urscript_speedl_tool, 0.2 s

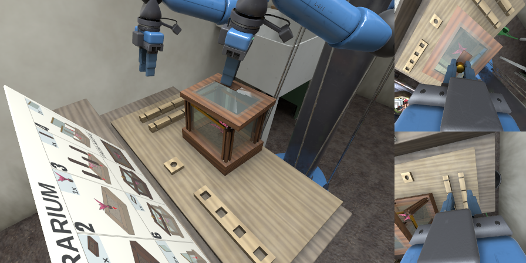R -169 332 677, -19 97 -15, -62 0 78, 33. L 75 274 512, -18 98 7, 36 0 93, 21. Base. Camera 540, -1 67 75, 100 2 0

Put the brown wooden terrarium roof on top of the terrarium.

speedl(in_tool([0.000, 0.000, 0.000, 0.00, 0.00, 0.00]), a=5) # right
rq_move(167) # right
speedl(in_tool([0.031, 0.031, 0.026, -0.06, 0.01, 0.33]), a=5) # left
rq_move(255) # left
set_base([0.000, 0.000, 0.00])
